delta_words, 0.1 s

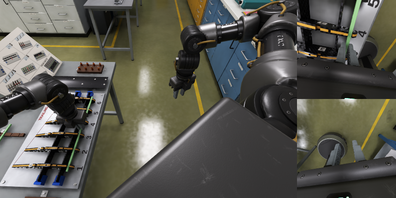R 152 550 455, 0 100 0, 88 0 47, 32. L -328 632 316, 0 100 0, 100 0 -2, 7. Base. Camera 1521, 0 79 61, 100 0 0

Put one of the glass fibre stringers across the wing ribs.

R right 0 L right 0 open 19 B500500500
